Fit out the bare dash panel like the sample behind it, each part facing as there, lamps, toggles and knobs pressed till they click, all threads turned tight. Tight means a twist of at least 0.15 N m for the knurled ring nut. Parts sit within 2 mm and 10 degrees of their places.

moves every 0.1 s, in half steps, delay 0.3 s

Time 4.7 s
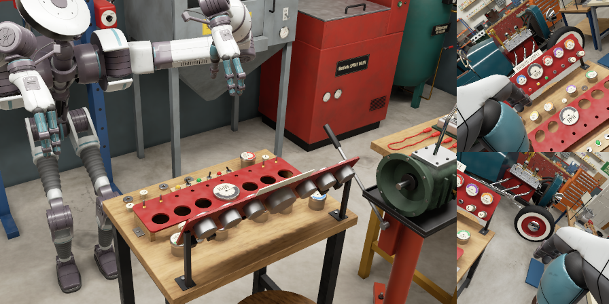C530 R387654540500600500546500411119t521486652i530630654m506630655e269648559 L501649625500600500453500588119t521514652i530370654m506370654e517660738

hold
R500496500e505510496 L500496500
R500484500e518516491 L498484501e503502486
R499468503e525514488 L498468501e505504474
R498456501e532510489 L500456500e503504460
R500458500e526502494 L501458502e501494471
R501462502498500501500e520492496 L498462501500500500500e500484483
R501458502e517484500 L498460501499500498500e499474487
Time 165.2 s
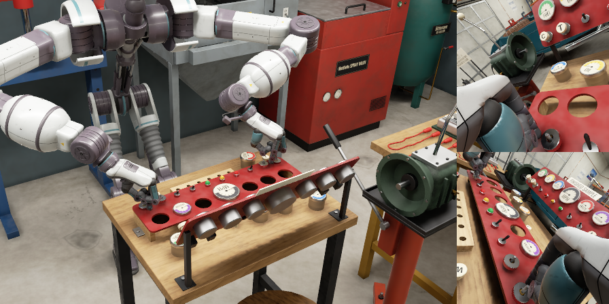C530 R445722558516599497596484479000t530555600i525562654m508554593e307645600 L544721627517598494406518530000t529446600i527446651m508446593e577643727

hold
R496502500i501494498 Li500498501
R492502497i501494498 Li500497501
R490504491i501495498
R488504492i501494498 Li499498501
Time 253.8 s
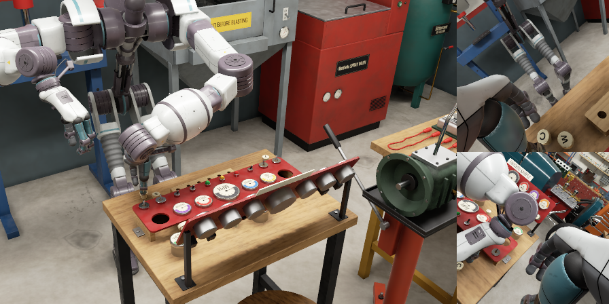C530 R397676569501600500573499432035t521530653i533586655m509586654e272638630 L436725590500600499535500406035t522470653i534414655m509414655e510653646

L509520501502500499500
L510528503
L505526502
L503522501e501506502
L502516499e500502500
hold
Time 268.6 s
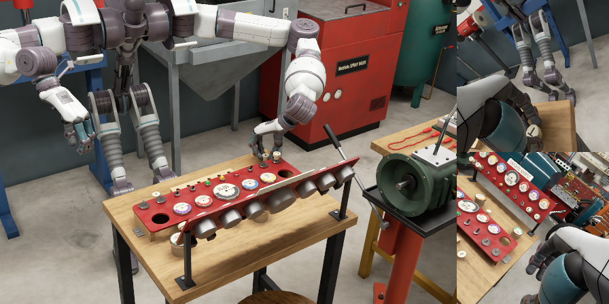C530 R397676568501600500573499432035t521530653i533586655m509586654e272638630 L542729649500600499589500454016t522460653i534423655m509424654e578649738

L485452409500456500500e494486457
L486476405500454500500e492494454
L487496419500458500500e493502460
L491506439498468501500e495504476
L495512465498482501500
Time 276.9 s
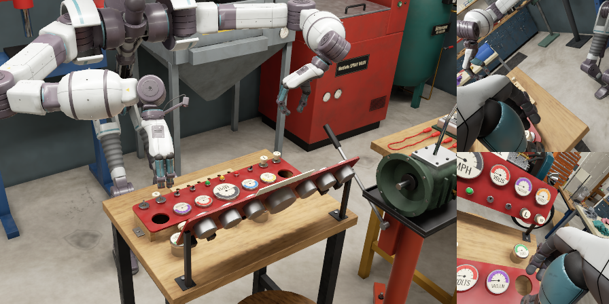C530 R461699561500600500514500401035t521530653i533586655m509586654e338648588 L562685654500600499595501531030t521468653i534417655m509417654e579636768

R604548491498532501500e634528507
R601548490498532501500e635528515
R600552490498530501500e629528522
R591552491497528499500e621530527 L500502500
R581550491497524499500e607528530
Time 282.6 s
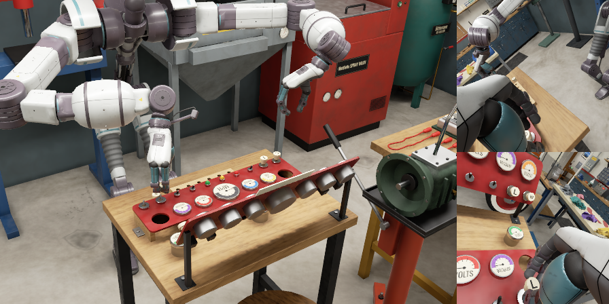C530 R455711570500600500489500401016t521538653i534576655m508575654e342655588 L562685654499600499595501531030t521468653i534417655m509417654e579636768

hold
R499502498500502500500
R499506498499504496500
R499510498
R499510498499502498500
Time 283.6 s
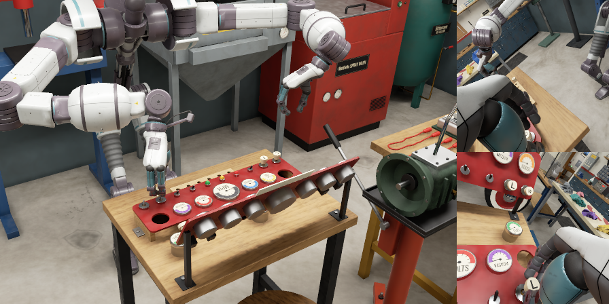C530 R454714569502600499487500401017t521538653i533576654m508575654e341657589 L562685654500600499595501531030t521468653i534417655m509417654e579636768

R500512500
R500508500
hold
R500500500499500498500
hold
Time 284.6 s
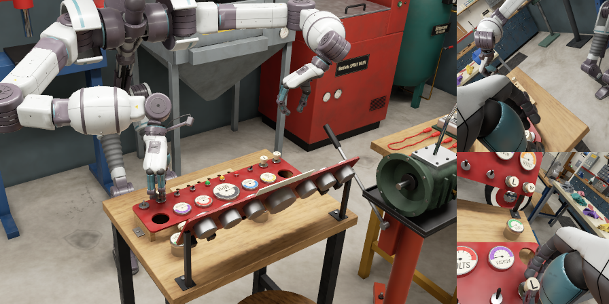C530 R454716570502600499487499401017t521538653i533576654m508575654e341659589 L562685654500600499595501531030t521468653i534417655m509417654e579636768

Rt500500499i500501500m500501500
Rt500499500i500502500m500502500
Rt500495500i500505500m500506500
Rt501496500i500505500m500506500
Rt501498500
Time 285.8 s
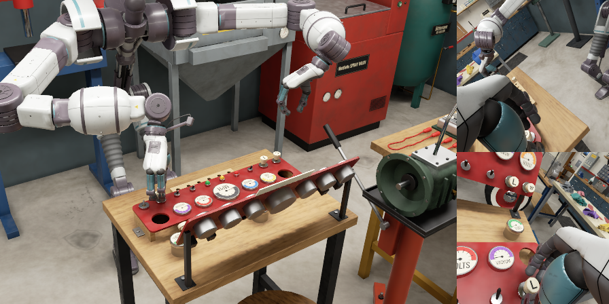C530 R454716570502600499487499401030t521532653i534583654m509583654e341659589 L562685654500600499595501531030t521468653i534417655m509417654e579636768

R497482488499500503500
R498488479497500503500
R498496473497500503500
R497500475497500503500
R497506482
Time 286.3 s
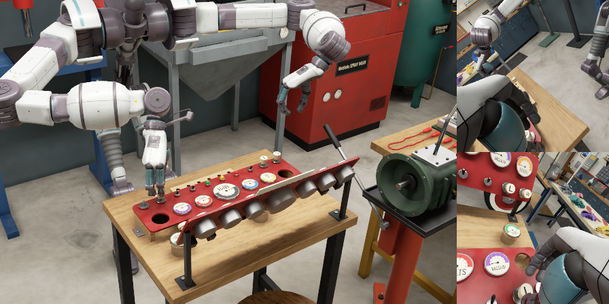C530 R453711567501600498487498401030t521532653i534583654m509583654e341655589 L562685654500600499595501531030t521468653i534417655m509417654e579636768

R499508492498500501500
R499512498
R500514500
R500520500
R500528500
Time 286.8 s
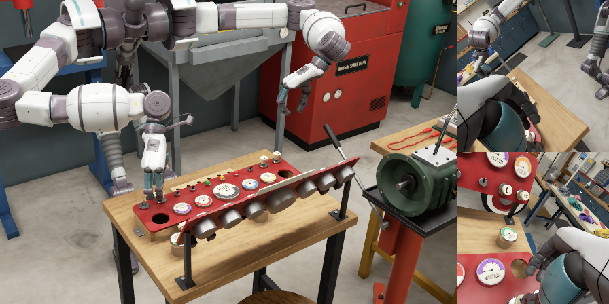C530 R453712563500600497488497401030t521532653i534583654m509583654e341656589 L562685654500600499595501531030t521468653i534417655m509417654e579636768

R499534498
R497538499
R497540497
R497536497
R498526494t502498502e502500499
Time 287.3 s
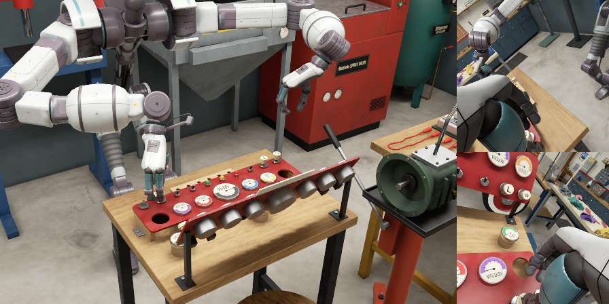C530 R453712564501600498488498401028t520534652i534583654m509583654e340657589 L562685655500600499595501531030t521468653i534417655m509417654e579636768

R498514494t502497502
R498500494
R499490498t502498501
R500488500
Rt500501500
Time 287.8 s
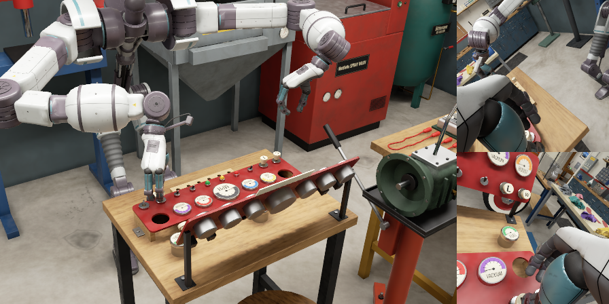C530 R453712564500600498488498401029t521533653i534583654m509583654e340656589 L562685654500600499595501531030t521468653i534417655m509417654e579636768

Rt499501499
hold
R499498503500502500500t499499499i500502500m501501500
R495492515500510500500t499498500i500503500m501503500
R492486533500522500500
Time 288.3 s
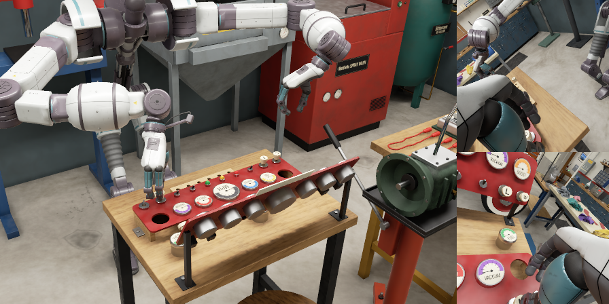C530 R453710563500600497488497401030t522533653i534583654m509583654e341655588 L562685654500600499595501531030t521468653i534417655m509417654e579636768

R487492559502538499500e534490493
R482504578504550500500t500499500e545470488
R478520586504556500500e553460487
R478538586503556501500e556462488
R483554569503546501500e548468491
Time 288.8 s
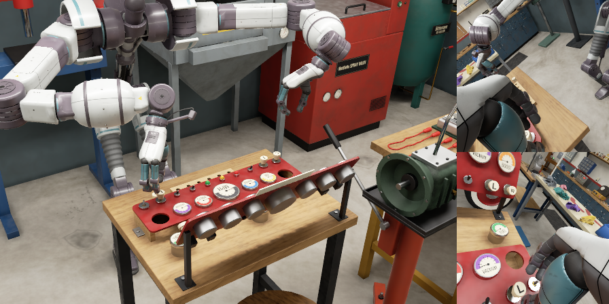C530 R450709574500600498464498407034t521531653i534585654m509586654e346653587 L562685654500600499595501531030t521468653i534417655m509417654e579636768

R487560548503534501500e541474494
R491558527503520503500e533476496
R496544512e525476497
R499524503503502501500e510482498
hold
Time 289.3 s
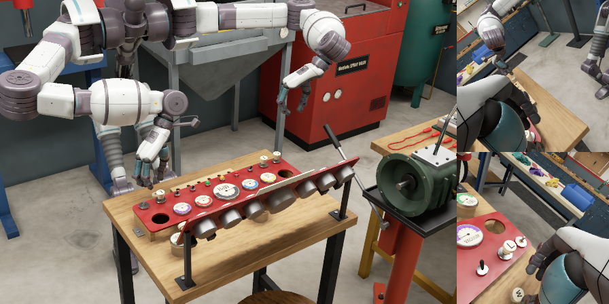C530 R446721589501600499434500425035t521530653i534585654m509586654e355647585 L562685654500600499595501531030t521468653i534417655m509417654e579636768

hold
hold
hold
R505512496e511496500
R508522493e517492500
R508528493e519486499
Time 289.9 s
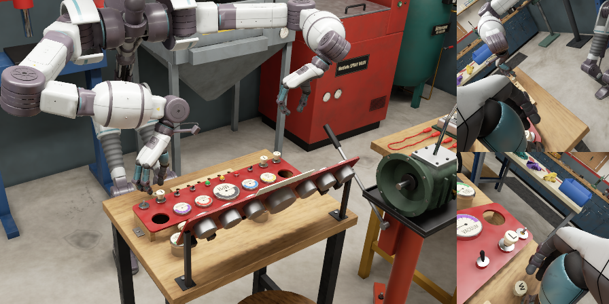C530 R446725590500600500433500426035t521530653i534585654m509586654e358643585 L562685654500600499595501531030t521468653i534417655m509417654e579636768

R506528493e517492500
R503522497
R500518500
hold
hold
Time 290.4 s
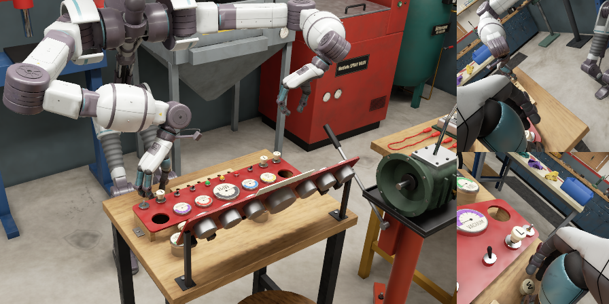C530 R448731589500600500433500426035t521530653i534585654m509586654e362642585 L562685654500600499595501531030t521468653i534417655m509417654e579636768

hold
hold
Rt500502500i500499500m500499500
Rt500505500i500496500m500495500
hold
Rt500504500i500496500m500495500
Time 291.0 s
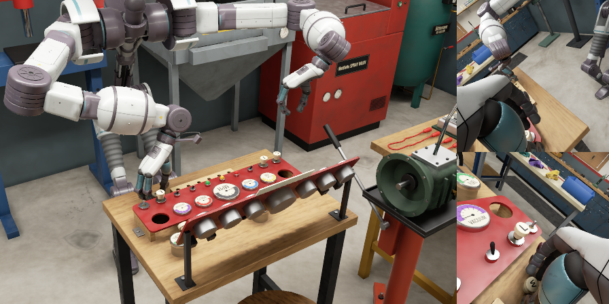C530 R448732589500600500433500426034t521531653i534585654m509586654e362643585 L562685654500600499595501531030t521468653i534417655m509417654e579636768

Rt500504500i500496500m500495500
Rt500504500i500496500m500495500
Rt500504500i500496500m500495500
Rt500499500i500501500m500495500
Rt500503499i500499499m499499499
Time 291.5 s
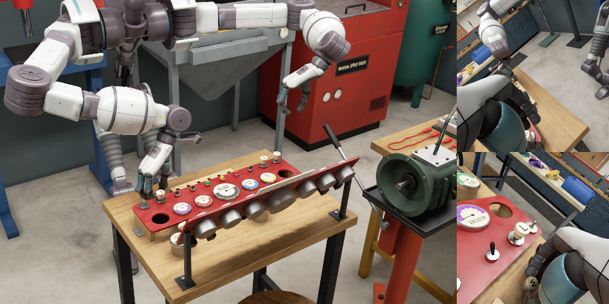C530 R448732589500600500433500426021t521537653i534579654m509578654e362643585 L562685654500600499595501531030t521468653i534417655m509417654e579636768

Rt501509497i499497499m499498498
R500498500t501511497i499496499m499498498
R500478500t500508498m500497499
R501454497500494500500t500508498i499495499m500496499
R499430487500476500500e470448501
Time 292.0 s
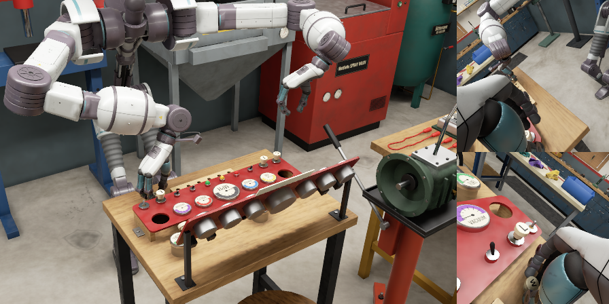C530 R448732589500600500433500426018t522539652i534579654m509576654e362643585 L562685654500600499595501531030t521468653i534417655m509417654e579636768

R496418480500456500500e450434505
R493422471500440500500t500509498m500496498e424434509
R491440467500430500500t501511497i499494498m500495498e411450514
R490460465502424499500t501512497e398462519
R492470464501422497500e394472525
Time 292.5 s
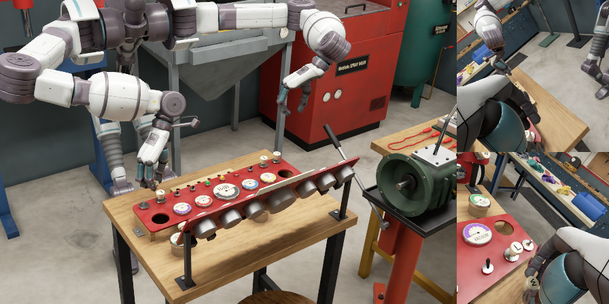C530 R447717586500600500450500413017t521539653i533578654m509576654e356634585 L562685654499600499595501531030t521468653i534417655m509417654e579636768

R490478463501424497500m500495498e391486529
R490482463499424498500e396494531
R490490465501424497500e403504532
R492490464501424497500e411506531
R491498462501424497500e426506530
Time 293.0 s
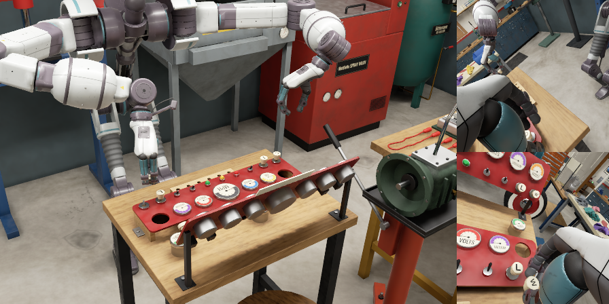C530 R445708576499600500522500402017t521540653i533578654m509576654e327624592 L562685654499600499595501531030t521468653i534417655m509417654e579636768

R491502462503424497500e444498527 Le500498500
R493506466503430497500e464486519 Le501500502
R493510471501438497500e481488512
R495514472501444497500
R496522474501452497500
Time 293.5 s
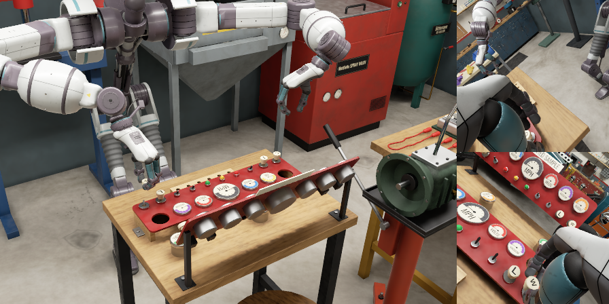C530 R443707568499600500574501432017t521540653i533578654m509576654e313624598 L562685654500600499595501531030t521468653i534417655m509417654e578635768

R496528480501464497500
R498518490501482497500
R499506496
hold
hold
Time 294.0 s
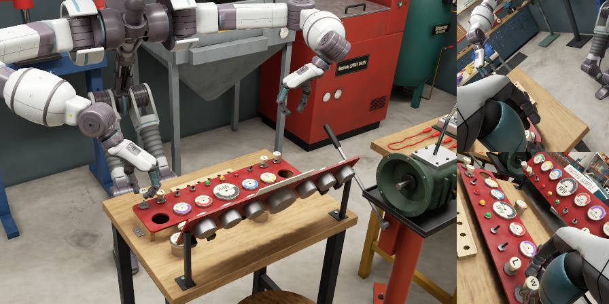C530 R442712562500600500595500469017t521540653i533578654m509576654e311625599 L562685654500600499595501531030t521468653i534417655m509417654e579636768

hold
hold
R499502498502496499500t500511497i499493498
R497504499501490497500
R497508497502488495500
R497510499e497502499
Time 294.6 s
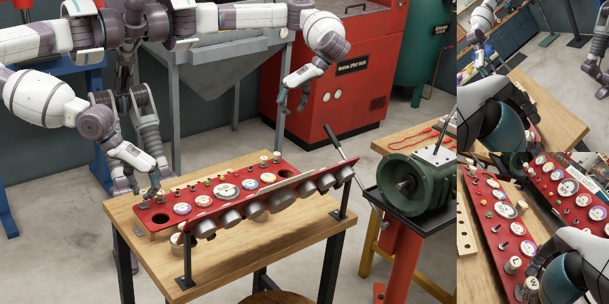C530 R442712562500600500595500469017t521540653i533578654m509576654e311625599 L562685654500600499595501531030t521468653i534417655m509417654e579636768

R499512498e502498499
R502508499
R500512500
R500508500
R500510500
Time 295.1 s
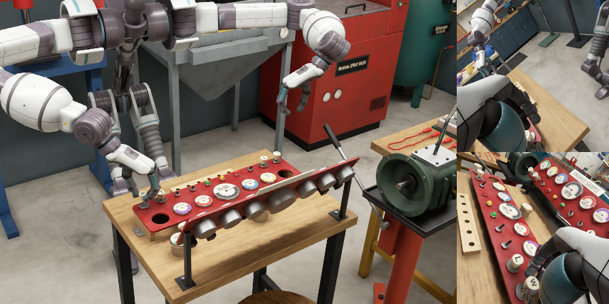C530 R441714562503600501597498475017t521540653i533578654m509576654e311626599 L562685654500600499595501531030t521468653i534417655m509417654e579635768

R500510500
R500508500
hold
hold
hold
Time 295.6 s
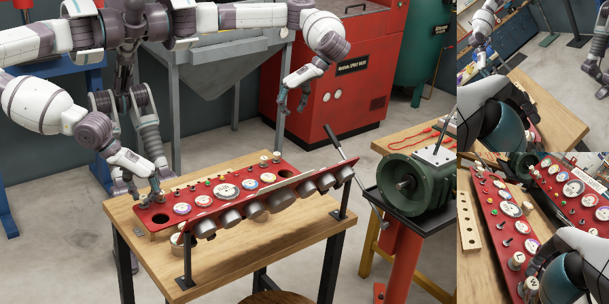C530 R441716562503600501597498475017t521540653i533578654m509576654e311627598 L562685654500600499595501531030t521468653i534417655m509417654e579635768

Rt500506499i500496499m500497499
Rt500501500i500499500m500499500
Rt500499500i500501500m500501500
hold
Ri500501500m500501500
Rt500499500i500502500m500501500
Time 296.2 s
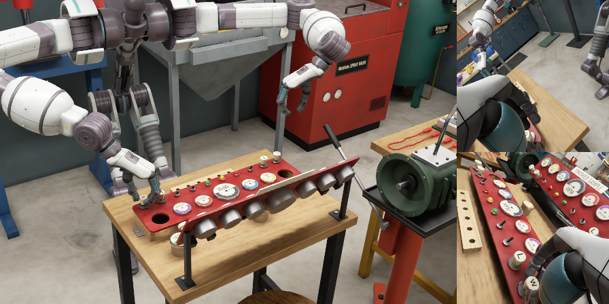C530 R441716562503600501597498475019t521538653i534578654m509576654e311628598 L562685654500600499595501531030t521468653i534417655m509417654e579635768

Rt500497500i500504500m500504500
Rt500496500m500504500
Rt500498500i500502500
Rt500499500i500499500m500502500
Rt501499500i500499500m500502500
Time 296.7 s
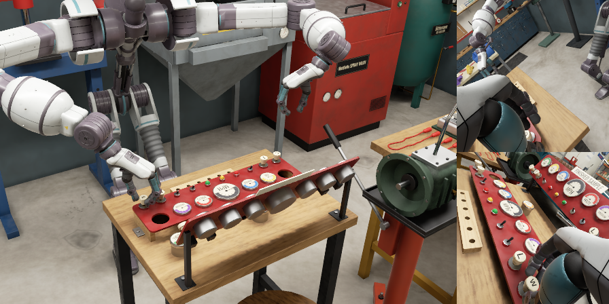C530 R441716562503600501597498475025t521536653i534582654m509580654e311628598 L562685654500600499595501531030t521468653i534417655m509417654e579635768

Ri500500501
Ri500501500
Rt500499500
hold
Rt500503500i500496500m500497500
Rt500504500m500495500
Rt500504500i500496500m500495500
Rt500503500i500495500m500495500
Rt500503500i500495500m500495500
Rt500503500i500501500m500495500
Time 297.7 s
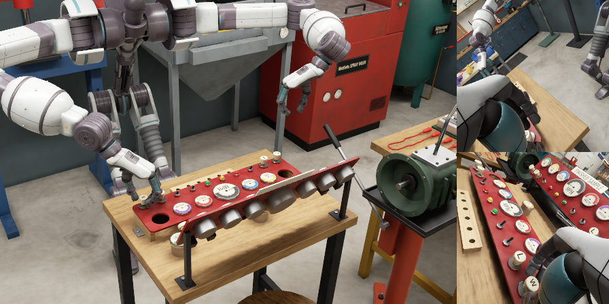C530 R441716562503600501597498475024t522535653i534580654m509581654e311628598 L562685654500600499595501531030t521468653i534417655m509417654e579635768

R498502501t500503499i499498499m500499499
Rt501508498i499496499m499497498
Rt501508498i499494499
Rt500508498i499494498m500495498
Rt500508498i499493498
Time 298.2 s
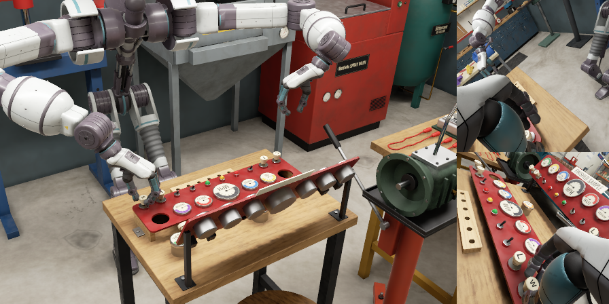C530 R441716562503600501597498475019t522538653i534578655m509577655e311628598 L562685654499600499595501531030t521468653i534417655m509417654e579635768

Rt501509498m500495498
Rt501511497i499493498m500494498
Rt501512497i499492498
Rm499493498
R500500500500504500500
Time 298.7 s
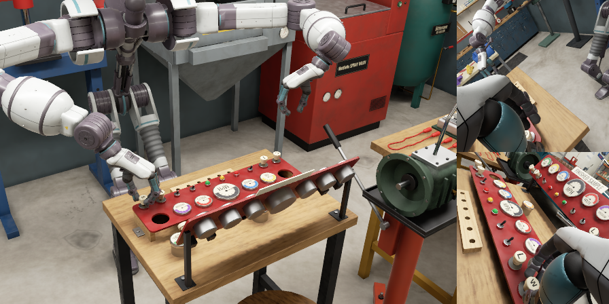C530 R441716562503600501597498475017t521539653i534577655m509576654e311628598 L562685654499600499595501531030t521468653i534417655m509417654e579635768

R500500500500514500500
R500500500500522500500t501510497i499493498m500495498
R498500501498526501500
R500500500498522501500t501511497
R500500500500512500500t501512497i498492498m500494498
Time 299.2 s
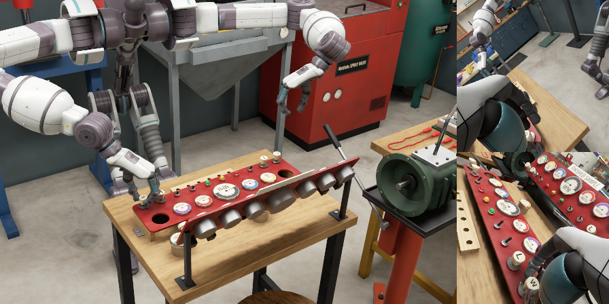C530 R442716562503600501595498469016t521539653i534577655m508575654e311627598 L562685654500600499595501531030t521468653i534417655m509417654e579635768

R500500500500504500500
Rt501510497i498493498m500495498
Rt501508498i499494498m500496498
Rt501505499i500497499m500498499
Rt500501500i500499500m500499500
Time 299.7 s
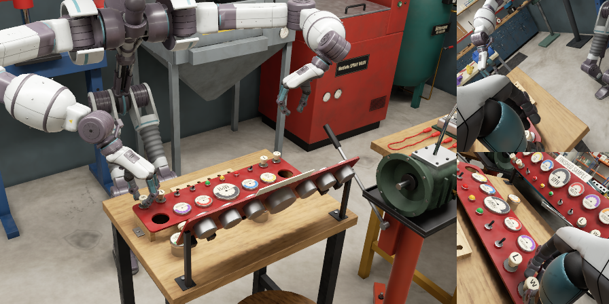C530 R442716562503600501590498457017t521539653i534577655m509575655e311626599 L562685654500600499595501531030t521468653i534417655m509417654e579635768

Rt500500499i500501500m500501500
Rt500499500
Ri500501500m500501500
Rt500499500i500501500m500501500
Rt500496500i500505500m500505500
Rt500495500i499506500m500508500
Ri499504500m500506500
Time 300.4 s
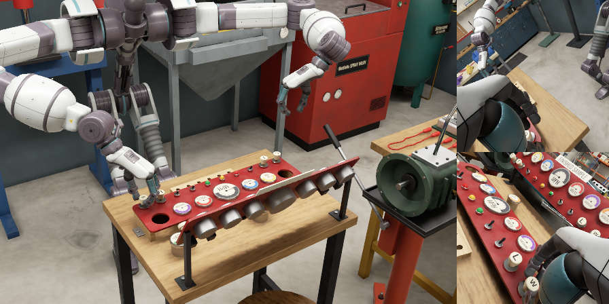C530 R441716562503600501590498457021t521537653i534579655m509577655e311626599 L562685654500600499595501531030t521468653i534417655m509417654e579635768

Rt500499501i500501500m500502500
hold
Rt500501500
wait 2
Ri500499500
R500496500
R500488500
R500480500e497488503
R500476500e497486503
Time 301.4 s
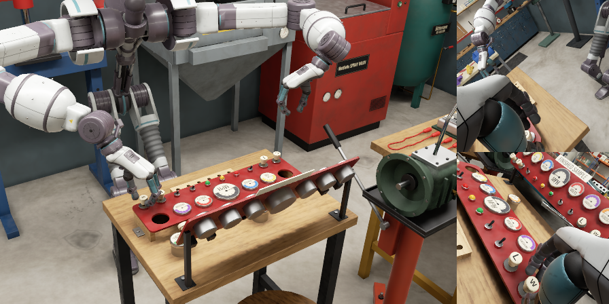C530 R441716562503600501590498457030t521533653i534584655m509584655e311626599 L562685654500600499595501531030t521468653i534417655m509417654e579635768

R506478498e506484500
R517484493498500501500e515488494
R526490490497500499500
R528496489497500499500
R522504491497500499500
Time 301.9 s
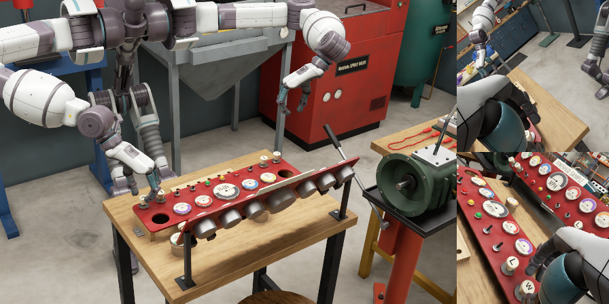C530 R442711561503600500590498457029t521533653i534583655m509584655e312623599 L562685654500600499595501531030t521468653i534417655m509417654e579636768

R513506495
R506510498
R502512499
R500516500
R500524500
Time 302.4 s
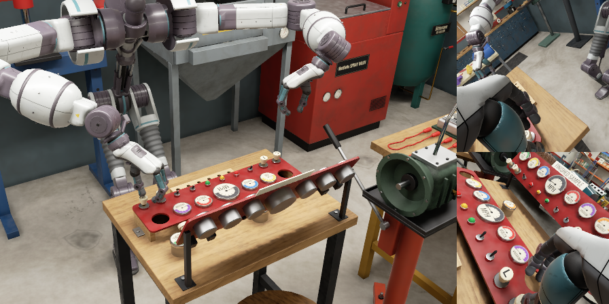C530 R447711559503600499590496457029t521533653i534583655m509584655e316623597 L562685654500600499595501531030t521468653i534417655m509417654e579635768

R499532498
R499538498t501499501
R497540497
hold
R496534495t502499501
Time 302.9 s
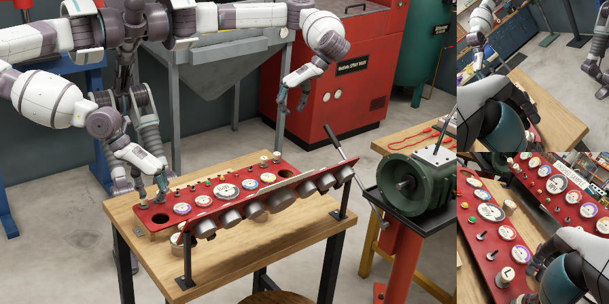C530 R448712560503600498590496457030t521533653i534583655m509584655e317624596 L562685655500600499595501531030t521468653i534417655m509417654e579635768

R496524495t503499501
R497510497e493502505
R499496496t503498501
R499488498
hold
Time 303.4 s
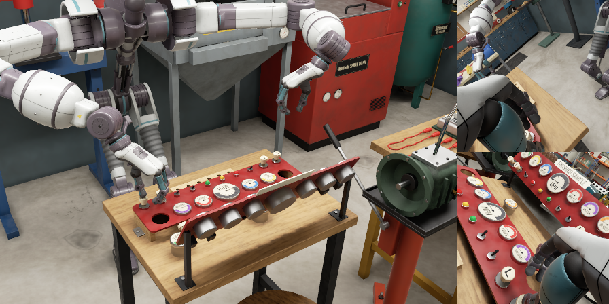C530 R448712560502600499590498457029t520534653i534583655m509584655e317624596 L562685655500600499595501531030t521468653i534417655m509417654e579636768

R498492501497500499500t499500500
hold
hold
R520498503500512500500t499498500i500502500m500502500
R543492506500524500500t499495500i500506500m500505500
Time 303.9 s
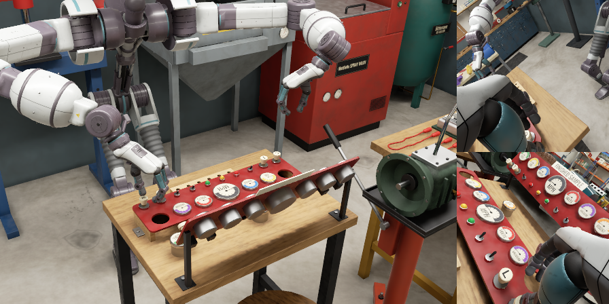C530 R447710559503600498590496457031t523532654i534583655m509584655e316623597 L562685654500600499595501531030t521468653i534417655m509417654e579635768

R574490512500538500500t499492500i500509500m500509500e573490473 Le500498500
R593492512500550500500t500490500i500511500m500510500e598494465
R607496513499558503500t500489500i500511500m500511500e623498464 Le499504503
R611498514499560503500t500490500i500509500m500509500e642502467
R612504516498560501500e653502473
